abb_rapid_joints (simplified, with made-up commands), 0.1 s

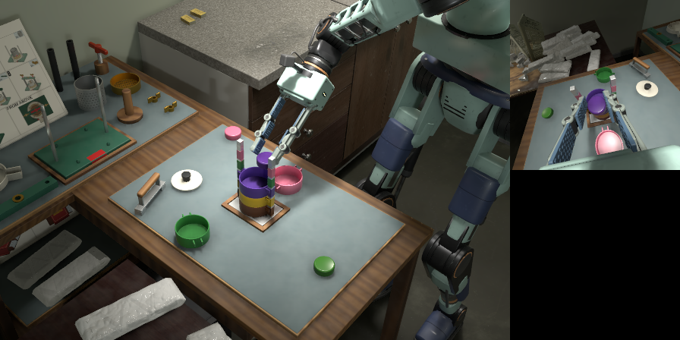R joints -23 74 -52 134 -32 -85 -136, 516 -115 159, 77 13 -63, 17 -99 0, 38. Torso joints 398. Base. Camera 1164 635 955, -48 -59 -65, -78 63 0
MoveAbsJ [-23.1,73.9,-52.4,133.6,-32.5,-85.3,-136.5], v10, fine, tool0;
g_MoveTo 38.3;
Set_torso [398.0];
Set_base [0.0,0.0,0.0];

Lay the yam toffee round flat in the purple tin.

MoveAbsJ [-23.4,73.9,-52.1,131.4,-31.9,-82.9,-135.4], v150, fine, tool0;
g_MoveTo 35.7;
Set_base [0.0,0.1,0.0];
